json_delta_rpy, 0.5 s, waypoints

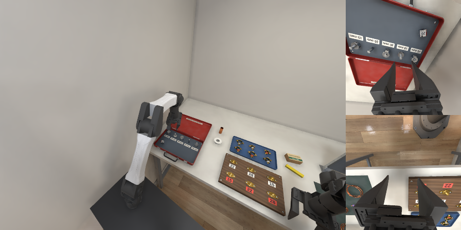R 397 -302 76, 1 -1 -100, 1 100 -1, 75. L 486 393 107, 11 6 -99, -45 89 0, 42. Camera 22 51 713, 62 46 -64, 60 -80 0

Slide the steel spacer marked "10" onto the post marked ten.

{"right": {"position": {"x": 0.0, "y": -0.1, "z": 0.0}}, "left": {"position": {"x": -17.2, "y": -2.2, "z": 15.5}, "rotation": {"roll": -0.3, "pitch": 0.2, "yaw": 0.0}}}
